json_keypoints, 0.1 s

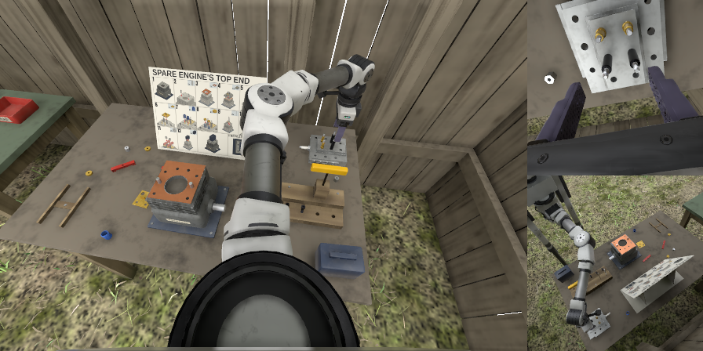R 848 -262 128, -1 0 -100, 99 -16 -1, 66. Base. Head 0 54. Camera 243 0 694, 59 0 -81, 0 -100 0
{"arm": {"points": [849.5, -261.6, 247.5, 805.9, -255.3, 127.9, 891.0, -269.0, 127.2]}, "base": [0.0, 0.0, 0.000], "head": [0.000, 0.944]}

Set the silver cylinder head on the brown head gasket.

{"arm": {"points": [855.6, -259.6, 228.5, 811.9, -253.3, 108.9, 897.0, -267.0, 108.1]}, "base": [-0.1, 0.2, 0.000]}
